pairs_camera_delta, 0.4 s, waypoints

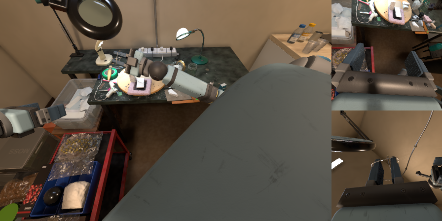R -195 -213 515, -95 -30 0, -30 94 18, 20. L -379 -2 405, 21 -32 92, 98 5 -21, 94. Camera 1406, 0 -62 -79

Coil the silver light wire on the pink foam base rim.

R: position x=+0 y=-5 z=+19 rotation rx=-40.3 ry=-11.3 rz=-4.3 grip=+1 | L: position x=+0 y=+0 z=+0
